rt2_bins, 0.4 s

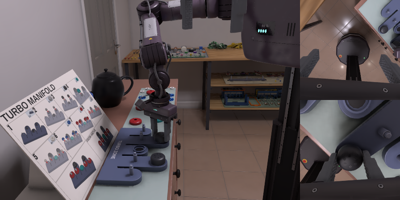R 408 -218 41, 1 0 -100, 25 -97 0, 45. L 504 86 436, 0 0 -100, 0 -100 0, 110. Camera 861 425 475, -51 -79 -35, -83 56 -5

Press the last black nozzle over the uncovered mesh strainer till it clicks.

0 128 128 120 128 128 128 174 128 128 128 128 128 128 0
